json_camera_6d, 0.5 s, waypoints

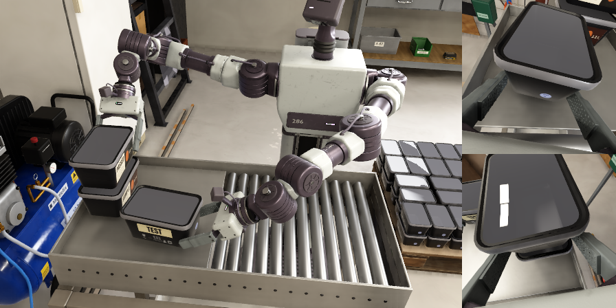R -314 -23 1074, -8 98 -19, -99 -7 8, 98. L -92 176 939, -83 32 45, 23 -53 81, 97. Camera 736, 1 -81 -58
{"right": {"position": [-0.314, -0.023, 1.074], "rotation": [-0.065, -0.199, -0.978, -0.995, -0.067, 0.080], "gripper": 0.098}, "left": {"position": [-0.092, 0.176, 0.939], "rotation": [-0.503, -0.781, -0.371, 0.231, -0.535, 0.813], "gripper": 0.097}}

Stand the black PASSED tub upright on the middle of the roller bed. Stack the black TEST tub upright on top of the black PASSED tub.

{"right": {"position": [-0.314, -0.030, 1.069], "rotation": [-0.064, -0.202, -0.977, -0.995, -0.068, 0.079], "gripper": 0.087}, "left": {"position": [-0.092, 0.169, 0.935], "rotation": [-0.499, -0.782, -0.373, 0.232, -0.535, 0.812], "gripper": 0.057}}
